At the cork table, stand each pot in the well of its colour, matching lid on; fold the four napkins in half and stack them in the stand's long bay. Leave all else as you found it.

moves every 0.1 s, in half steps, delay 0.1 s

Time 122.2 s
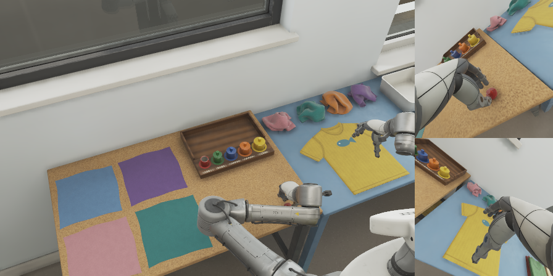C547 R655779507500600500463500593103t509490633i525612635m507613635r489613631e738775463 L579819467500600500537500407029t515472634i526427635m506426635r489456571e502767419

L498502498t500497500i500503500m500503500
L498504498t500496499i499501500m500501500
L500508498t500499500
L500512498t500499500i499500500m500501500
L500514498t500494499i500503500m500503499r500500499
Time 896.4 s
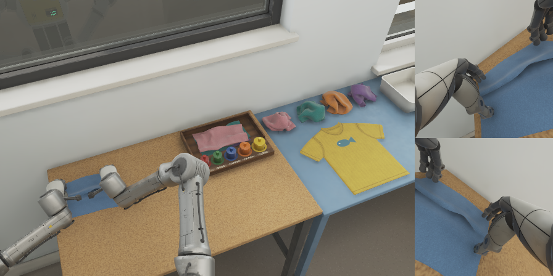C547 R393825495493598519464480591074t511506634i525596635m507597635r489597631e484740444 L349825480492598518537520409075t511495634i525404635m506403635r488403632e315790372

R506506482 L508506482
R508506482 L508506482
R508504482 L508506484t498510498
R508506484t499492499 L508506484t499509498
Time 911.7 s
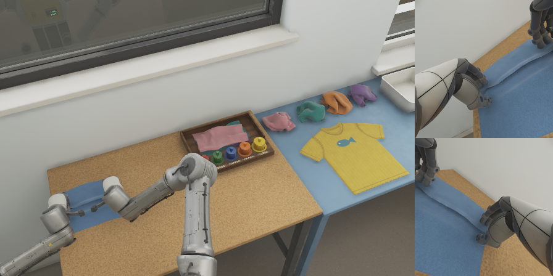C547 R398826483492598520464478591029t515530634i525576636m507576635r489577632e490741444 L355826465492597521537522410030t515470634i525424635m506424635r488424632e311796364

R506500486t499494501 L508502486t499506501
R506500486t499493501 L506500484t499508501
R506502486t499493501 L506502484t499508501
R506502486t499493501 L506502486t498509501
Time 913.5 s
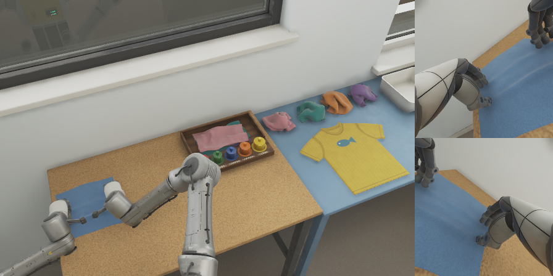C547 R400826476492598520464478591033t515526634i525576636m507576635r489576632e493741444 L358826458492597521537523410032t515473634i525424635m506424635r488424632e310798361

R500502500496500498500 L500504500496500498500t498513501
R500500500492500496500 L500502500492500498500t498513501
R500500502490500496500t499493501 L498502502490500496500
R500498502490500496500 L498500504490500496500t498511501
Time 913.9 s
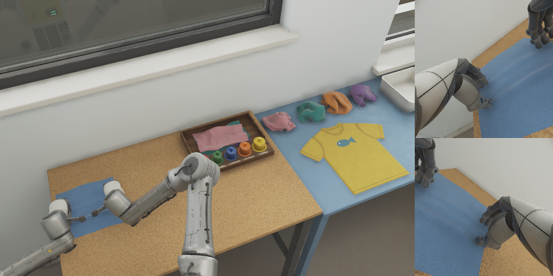C547 R400826476493598517464482591036t514523634i525576636m507576635r489577632e492740444 L358826458493598518537519409036t514476634i525424635m506424635r488424632e310797362

R500496504490500496500t499496501 L498500504490502496500t499508501
R500496504490500496500t500498500 L498498504490502496500
R498494504490500496500t501505500 L496496504490500496500t499503501
R498494502490500496500t501507499 L496496504490500496500t500499500
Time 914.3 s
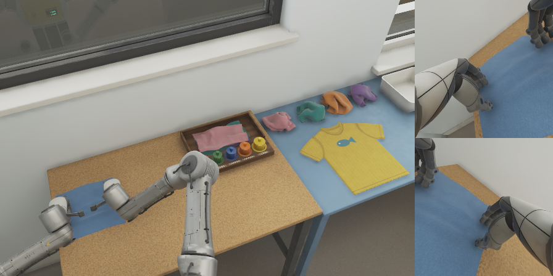C547 R400826477496600509463490593041t513518635i525576636m507576635r489577632e491737443 L358826459496599510537510408043t513483635i525424635m506424635r488424632e310795364

R498494502492500496500 L498494504490500496500t501492499
R500496502492500496500 L500494504490500496500t502491499
R500498502490500494500e482486496 L500498504490500496500t501493499
R500500504490500494500 L500500504490500496500
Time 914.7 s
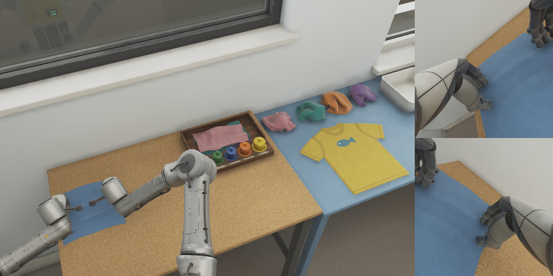C547 R399825478499600502463498593034t514525634i525576636m507576635r489577632e490735443 L357825460499600502537502407038t514478635i525424635m506424635r488424632e311792367

R498498504490500496500 L498498504490500496500
R500498502490500496500 L498496504490500494500
R498498502490500496500 L498498504490500494500
R498498502490500496500 L498498502490500496500
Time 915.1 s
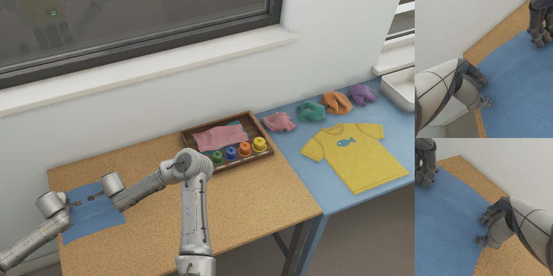C547 R399825479502600493463507593034t514525634i525576636m507576635r489577632e487732442 L357826461503600493537493407035t514475634i525424635m506424635r488424632e313790369

R498498502492500496500 L498498502492500498500
L500498502496500498500
R502498500498500498500
R502498498 L500498500498500500500
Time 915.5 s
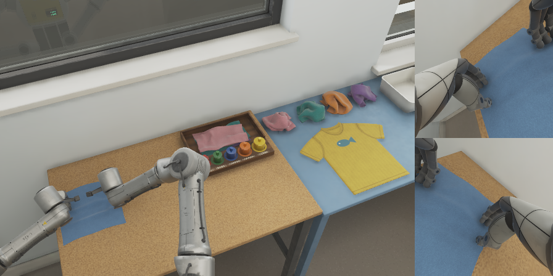C547 R399826479505599487463513592034t514525634i525576636m507576635r489577632e484731442 L356826462505599487537486408034t514475634i525424635m506424635r488424632e314789371

hold
L502498498
hold
hold
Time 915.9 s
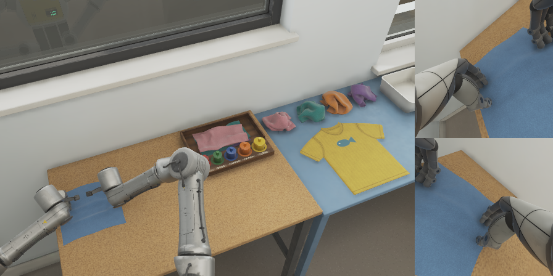C547 R399825479505599487463514592034t514525634i525576636m507576635r489577632e484731442 L356826462505599486536485408034t514475634i525424635m506424635r488424632e314789372

hold
L500500498
R502502498 L500502498
L500504498
R500502500 L502504498
R500502500 L502506498
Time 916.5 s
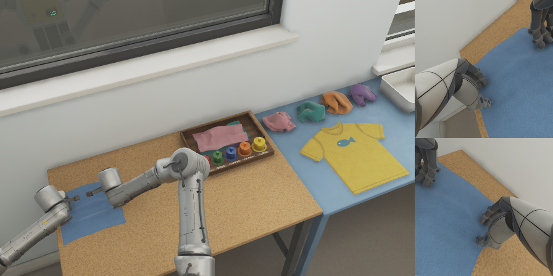C547 R399826479505599487463514592034t514525634i525576636m507576635r489577632e484731442 L356826462505599487536486408034t514475634i525424635m506424635r488424632e314789371

R500502498
hold
hold
R502504496
R502502496 L502506496
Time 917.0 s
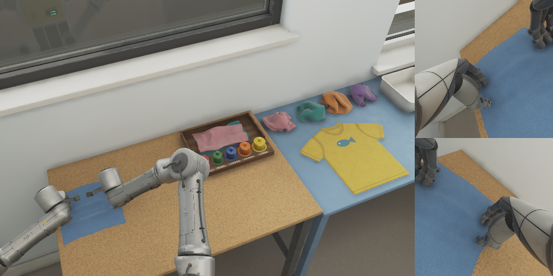C547 R399826479505599487463514592034t514525634i524575636m507576635r489577632e484732442 L356826462505599487537486408034t514475634i525425635m506424635r488424632e314789371

R502502494i501501499 L502504494
R504502492 L504504492
R504502490 L504504490
R506500488 L506506488
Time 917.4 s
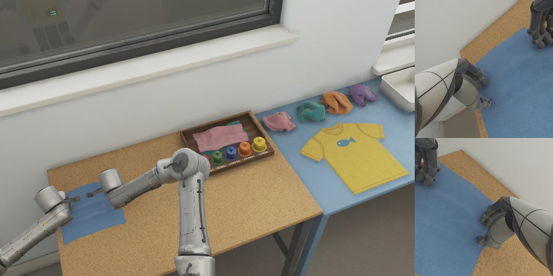C547 R399826478505599487463514592035t514525634i525577635m507576635r489577632e485732442 L357826461505599487537486408035t514475634i525423635m506424635r488424632e314789371

R506500488 L506504486
R506500490i500498501 L506504486i500504500
R504502490 L504506488i500505500
R504502490 L504506490i500506500
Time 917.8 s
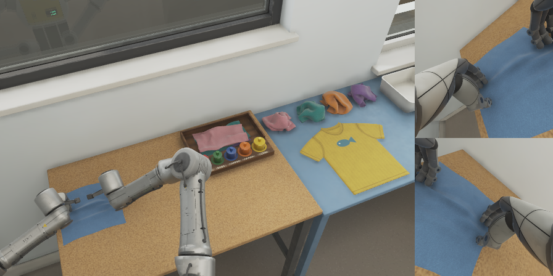C547 R400826476505599487463514592035t514525634i525578636m507576635r489577632e486731442 L357826459505599488537487408036t514475634i525421636m506424635r488424632e313790370

Ri500496500 L504504492
R502504494 Li499506499
Ri499495499 Li499505499
L502504496
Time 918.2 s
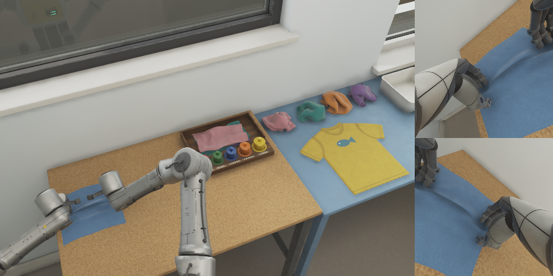C547 R400826476505599488464513592035t514525634i526578636m507576635r489577632e486731442 L358826459505599487537486408034t514475634i525425636m506424635r488424632e313790370

hold
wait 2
R502500498500500500500 L500502496500500500500i500501499
R502500498502500502500 L500502496502500502500
R502498498506500502500 L502500496504500502500
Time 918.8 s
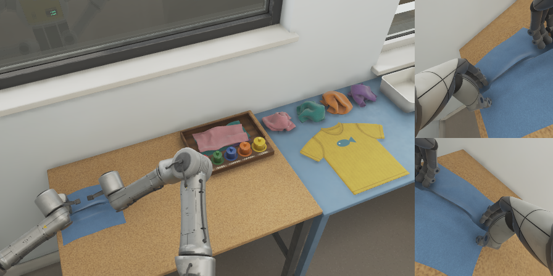C547 R400826475505599488463513592033t514525634i525574635m507576635r489577632e486731442 L358826458505599488537487408033t514475634i525427635m507424635r488424632e313790370

R502496498508500502500 L502498496506500502500i500498501
R500494498508500504500i500501500 L500496498508500504500
R500494498508500504500i500502500 L500496498510500504500
R502498498510500504500 L502496498510500504500i500499500
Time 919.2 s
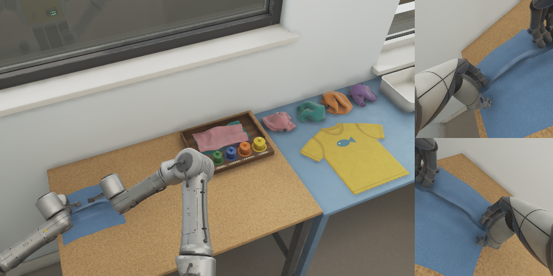C547 R400826476503600493463507593033t514525634i525574635m507576635r489577632e488732442 L358826458503600493537492407034t514475634i525425636m507424635r488424632e312791369

R502500498510500504500 L502500498510500504500
R500502500508500504500 L502502498510500504500
R500500500508500504500 L500500496508500504500
R500500498506500504500 L500500498506500502500
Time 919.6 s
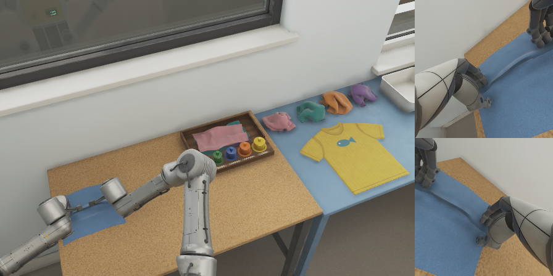C547 R400826476500600500463500593034t514525634i525575635m507576635r489577632e489734443 L358826459500600500537500407034t514475634i525424635m507424635r488424632e312793367

R502500498504500502500 L502500498504500502500
L502500498
hold
hold
hold
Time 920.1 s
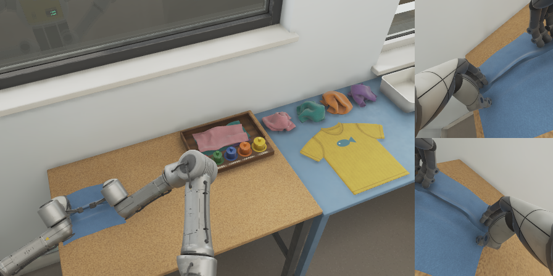C547 R400826476499600503463497593034t514525634i525575635m507576635r489577632e490735443 L358827459499600502537503407034t514475634i525424635m507424635r488424632e311794366

R500500498 L500500498
R500502498 L500502498
R500504498 L500506498
L500508500
R500502498
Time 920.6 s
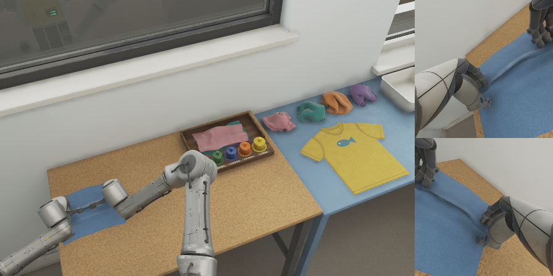C547 R400827476499600503463497593033t514526634i525575635m507576635r489577632e490736443 L358827459499600502537503407034t514475634i525424635m507424635r488424632e311794366

R500504500 L500508498t500499500
R500506500
hold
Rt500501500 L500506500
R500504498
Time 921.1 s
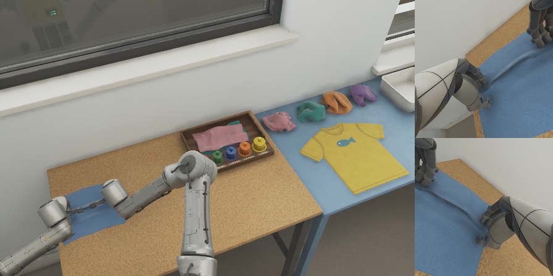C547 R400827476499600503463497593034t514525634i525575635m507576635r489577632e490736443 L358827459499600502537502407034t514474634i525424635m507424635r488424632e311794366

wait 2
R500502498t500503500i500498500m500497500r500496500 Lt500497500i500504500m500504500r500504500
Rt501504500i500496500m500496500r500494500 Lt501496500i500505500m500505500r500506500
R500500498t501504500m500495500r500494500 Li500505500m500505500r500506500
Rt501505500i500496500m500496500r500494500 Lt501495500i500505500m500505500r500506500
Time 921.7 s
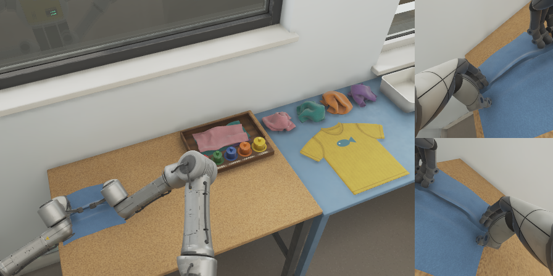C547 R400827476499600502463497593030t515526634i525572635m507573635r489572632e490736443 L358827459499600502537502407030t514475634i525428636m507428635r488428632e311794366

R500500500t501505500i500496500m500495500r500494500 Li500505500m500505500r500506500
Rt501505500i500496500m500495500r500494500 L500504498t501494500i500506500m500505500r500506500
R500502500t501505500i500496500m500495500r500494500 Lt501493500i500506500m500505500r500506500
Rt501506500i500496500m500495500r500494500 L500506500t501492500i500506500m500505500r500506500
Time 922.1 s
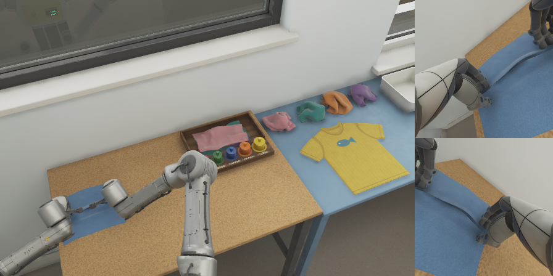C547 R400827476499600503463497593021t515529635i525568635m507567635r489564632e490736443 L358827458499600502537502407023t515473635i525435636m507434635r488436632e311794366

Rt501507499i500496500m500495500r500494500 L500506500t501491500i500506500m500505500r500506499
Rt501508499i500496500m500495500r500494500 Lt502490499i500506500m500505500r500506499
Ri500496500m500495500r500494499 Lt502488499i500506500m500505500r500506500
Rt501506500i500496500m500495500r500494499 L500506500t502487498i500507499m500506499
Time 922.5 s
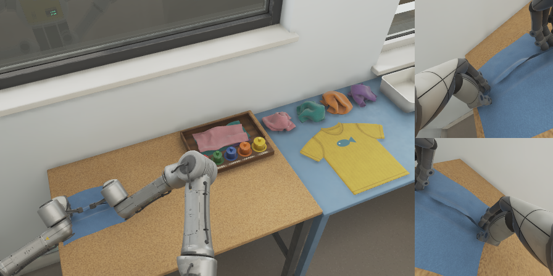C547 R400827476499600503463497593010t516535634i525563635m507561635r489557632e490736443 L358827458499600502537502407015t515472636i525442636m507441636r488443631e311794366

Rt501505500i500495500m500495500 Lt502487499i500506499m500506500r500505500
Rt501505500i500495500m500495500r500497500 Lt502488499m500505500
Rt501506500i500495500m500494500 Lt502489499m500504500
Rt501507500i500495500m500495500 Lt502487499
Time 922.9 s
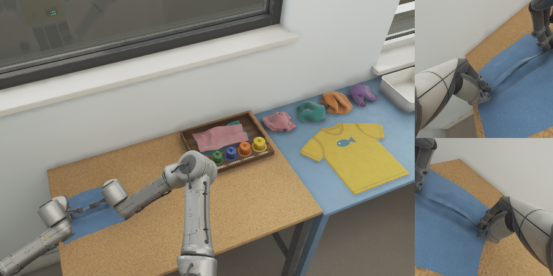C547 R400827476499600503463497593001t517539635i525557636m507555636r489552631e490736443 L358826458499600502537502407001t516465636i525449635m507447636r488449631e311794366

R502504500t501507499i500495499 Lt502486498
Rt501511497i499495498m499496498 L500506500i500501500
Rt503528489i496486494m499490495 Lt504473491i497509496m499506497
Rt506541479i494479490m499486492 Lt506459482i495517492m499510495
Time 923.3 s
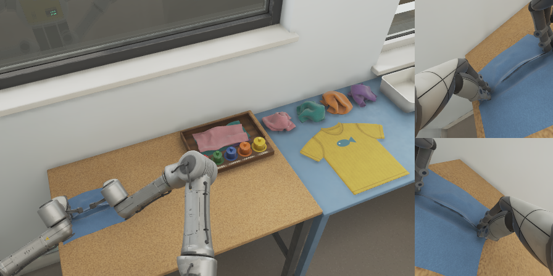C547 R400827476499600503463497593000t517540636i525555636m506554636r489551631e490736443 L358826458499600502537502407000t516463637i525448635m507448636r488449631e311794366

Rt506545475i494476487m499485491 Lt508449473i493523488m499513492
Rt506544476i495476488m499486492 L500504500t507450473
Rt506543476 L500504500t507450473
Rt506542476 L500506500t507450473
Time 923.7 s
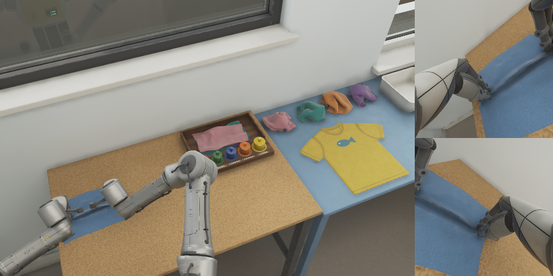C547 R400827476499600503463497593000t517543635i525554636m506552635r489551631e490736443 L358826458499600502537503407000t516461637i524450634m505449635r488449631e311794366

R502506498t506543476 Lt507450473
Rt506543476 Lt507450473
Rt506543476 Lt507450473
R502504498t506543476 Lt507450473
Rt506543476 Lt507450473
Rt506543476 Lt507450473
Rt506543476 Lt507450473
Rt506543476 Lt507450473
Rt506543476 Lt507450473
Rt506543476 Lt507450473
R502506498t506543476 Lt507450473
Rt506543476 Lt507450473
Rt506543476 Lt507450473
R502504498t506543476 Lt507450473
Rt506543476 Lt507450473
Rt506543476 Lt507450473
Rt506543476 Lt507450473
Rt506543476 Lt507450473
Rt506543476 Lt507450473
Rt506543476 Lt507450473
Rt506543476 Lt507450473
Rt506543476 L500504500t507450473
R502502498t506543476 L500502500t507450473
R502498498t506543476 L500498500t507450473
R502494498t506543476 L500492498t507450473
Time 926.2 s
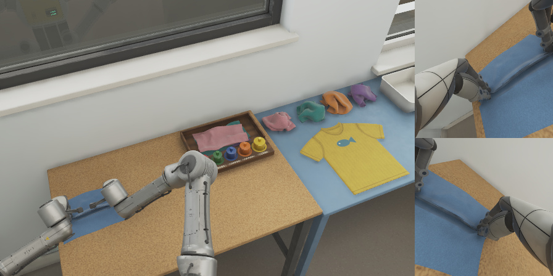C547 R400827476499600503463497593000t517543635i525553636m508552636r489551631e490736443 L358826459499600502537503407000t516461637i525449635m505449635r488449631e311794366

R500486498t506543476 L500486498t507450473
R500480498498498500500t506543476 L502480498t507451474
R502476498t506543476 L502476498t507451474
R502476498t506543476 L502476498498500498500t507451474
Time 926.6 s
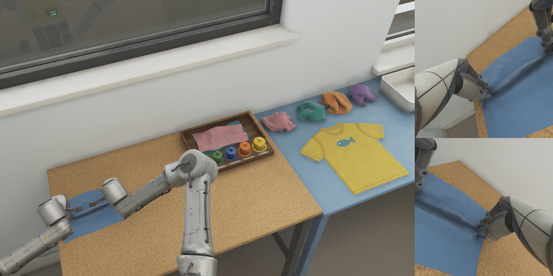C547 R400824476499600502463498593000t517543635i525553636m508552636r489551631e491735443 L358824459499600502537503407000t517460636i525449635m505449635r488449631e311793366

R500476498t506543476 L500476498t507451474
R500476498498500498500t506543476 L500478498t507451474
R500476498t506543476 L502476498t507451474
R502478498t506543476 L502476500498498500500t507451474
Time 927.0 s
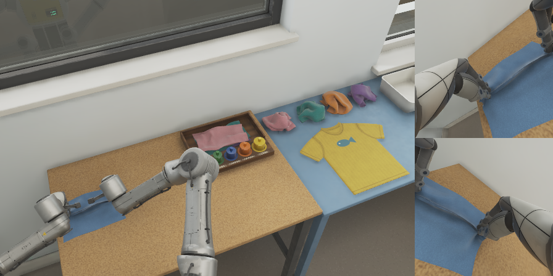C547 R400819476499600501462499593000t517543635i525553636m508552636r489551631e491731442 L358819459500600501537501407000t517460636i525449635m505449635r488449631e311791367

R502480498t506543476e494484496 L500480500t507451474
R500482500498500500500t506543476 L500484498t507451474
R500486498t506543476 L500486498t507451474
R500490498t506543476 L502490498t507451474
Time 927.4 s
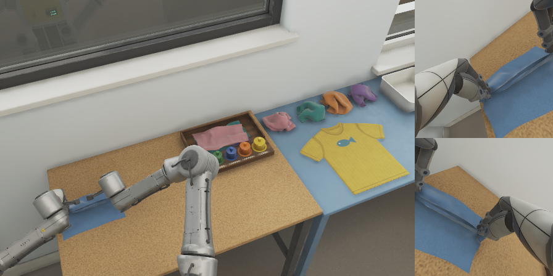C547 R400815476500600500462500593000t517543635i525554636m508552636r489551631e491727441 L358815459500600500538500407000t517460636i525449635m505449635r488449631e311788369

Rt506543476 Lt507451474
Rt506543476 Lt507451474
R502498498t506543476 L500498498t507451474
Rt506543476 Lt507451474
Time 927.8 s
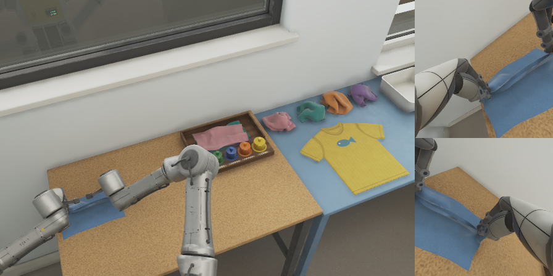C547 R400814476500600500462500593000t517543635i525554636m508552636r489551631e492727441 L358814459500600500538500407000t517460636i525449635m505449635r488449631e311787369

Rt506543476 Lt507451474
Rt506543476 Lt507451474
Rt506543476 Lt507451474
R500496498t506543476 L500496498t507451474
R500490498t506543476 L500490498t507451474
R500482498t506543476 L502480498t507451474
R502472498t506543476 L502472500t507451474
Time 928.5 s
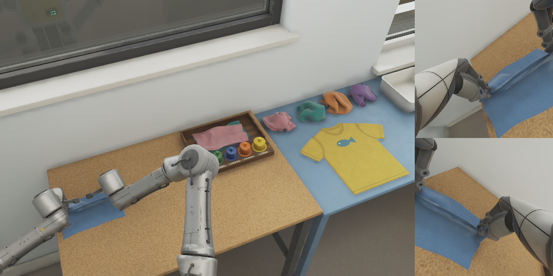C547 R400813476500600500462500593000t517543635i525554636m508552636r489551631e492726440 L357813459500600500538500407000t517460636i525449635m505449635r488449631e311787369

R502464498t506543476 L500464500t507451474
R500454498t506543476 L500454500500502500500t507451474
R500448500t506543476 L500448500t507451474
R500444502500502498500t506543476e496466486 L498444502t507451474e500464514
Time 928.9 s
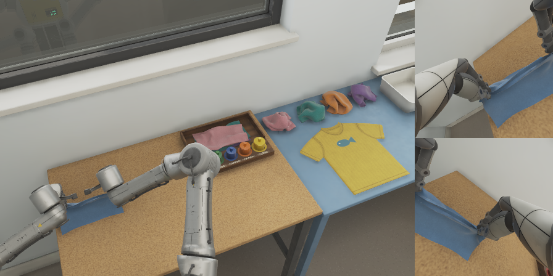C547 R400806476500600500462500593000t517543635i525554636m508552636r489551631e493722439 L358806459500600500537500407000t517460636i525449635m505449635r488449631e311783371

R498444504t506543476e492466486 L498444506498500498500t507451474e500462516
R496446508t506543476e492474488 L496446510t507451474
R494448514t506543476e492480490 L492448516500500500500t507451474
R492450520t506543476e490482492 L490450520t507451474
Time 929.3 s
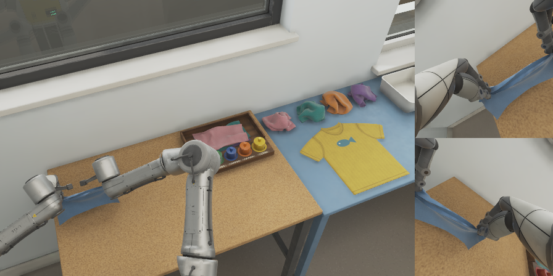C547 R399795477500600500463500593000t517543635i525554636m508552636r489551631e493715436 L357795461501600499537499407000t517460636i525449635m505449635r488449631e311775373

R491450522t506543476e486484492 L491452524t507451474
R489452524502500500500t506543476e484488494 L491452526t507451474
R489454526t506543476e482492496 L489454526t507451474
R489454528t506543476e480494496 L489456528t507451474
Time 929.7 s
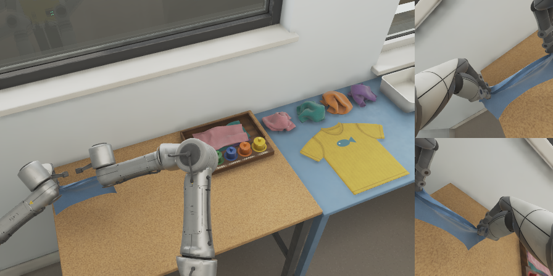C547 R397785483500600500463500593000t517543635i525554636m508552636r489551631e491711434 L355785466500600499537499407000t517460636i525449635m505449635r488449631e314768377

R491460524t506543476e482498498 L491460524t507451474
R492468518t506543476e484498498 L492466520t507451474
R494474512t506543476 L494474514t507451474
R496482508t506543476 L496482508t507451474
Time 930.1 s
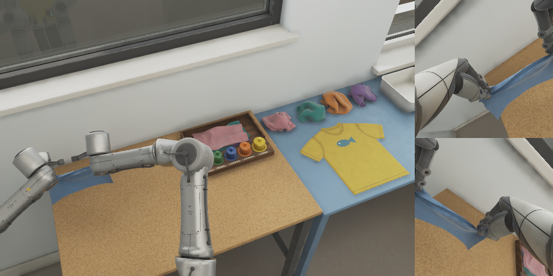C547 R395776488500600500463500593000t517543635i525554636m508552636r489551631e488709433 L352776472500600499537499407000t517460636i525449635m505449635r488449631e317762380

R498490504t506543476 L498490504t507451474
R500494502t506543476 Lt507451474
Rt506543476 Lt507451474
Rt506543476 Lt507451474
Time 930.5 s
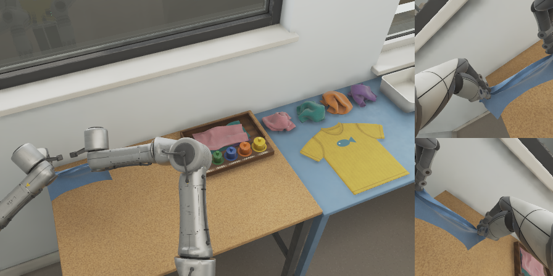C547 R394774490500600500463500593000t517543635i525554636m508552636r489551631e487708432 L352774474500600500537499407000t517460636i525449635m505449635r488449631e318761381

Rt506543476 Lt507451474
Rt506543476 Lt507451474
Rt506543476 Lt507451474
Rt506543476 Lt507451474
Rt506543476 Lt507451474
Rt506543476 Lt507451474
Rt506543476 Lt507451474 B500498500
Rt506543476 Lt507451474 B500493500
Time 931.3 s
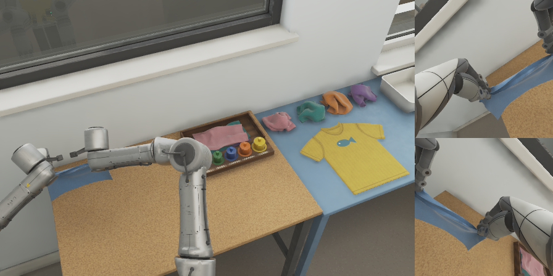C547 R394774490500600500463500593000t517543635i525554636m508552636r489551631e487708432 L352774474500600500537500407000t517460636i525449635m505449635r488449631e318761381

Rt506543476 Lt507451474 B500487500
Rt506543476 Lt507451474 B501480500
Rt506543476 Lt507451474 B501473500
Rt506543476 Lt507451474 B501466500
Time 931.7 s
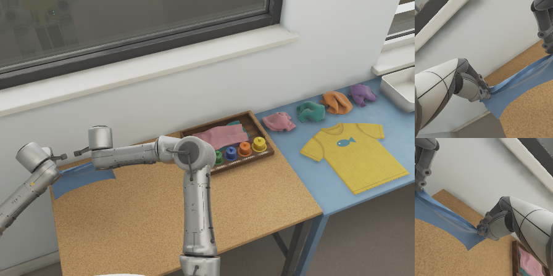C547 R399774492501600500463500593000t517543635i525554636m508552636r489551631e492708434 L356774475501600500537500407000t517460636i525449635m505449635r488449631e323761383

Rt506543476 Lt507451474 B501460500
Rt506543476 Lt507451474 B501455501
Rt506543476 Lt507451474 B502450501
Rt506543476 Lt507451474 B502445500
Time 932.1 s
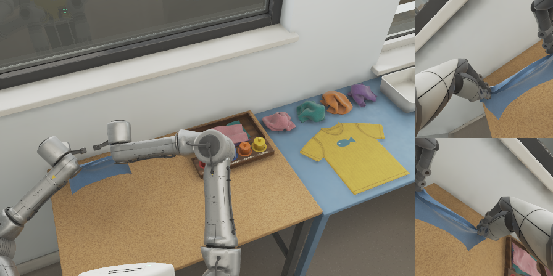C547 R414774498500600500463500593000t517543635i525554636m508552636r489551631e507708441 L372774482500600500537500407000t517460636i525449635m505449635r488449631e338761389

Rt506543476 Lt507451474 B502440500
Rt506543476 Lt507451474 B502436500
Rt506543476 Lt507451474 B502434500
Rt506543476 Lt507451474 B502431500
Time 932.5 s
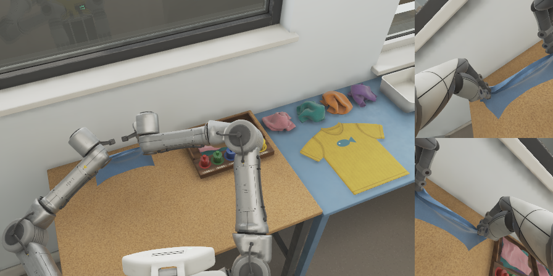C547 R438774509500600500463500593000t517543635i525554636m508552636r489551631e530708451 L395774492500600500537500407000t517460636i525449635m505449635r488449631e361761399

Rt506543476 Lt507451474 B502429501
Rt506543476 Lt507451474 B502427501
Rt506543476 Lt507451474 B502427500
Rt506543476 Lt507451474 B502428500
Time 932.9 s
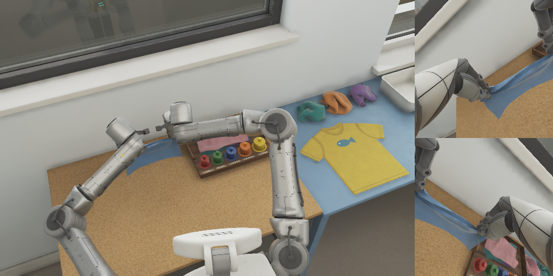C547 R466774520500600500463500593000t517543635i525554636m508552636r489551631e559708463 L423774504500600500537500407000t517460636i525449635m505449635r488449631e390761411

Rt506543476 Lt507451474 B502428500
Rt506543476 Lt507451474 B502429500
Rt506543476 Lt507451474 B502432501
Rt506543476 Lt507451474 B502434501
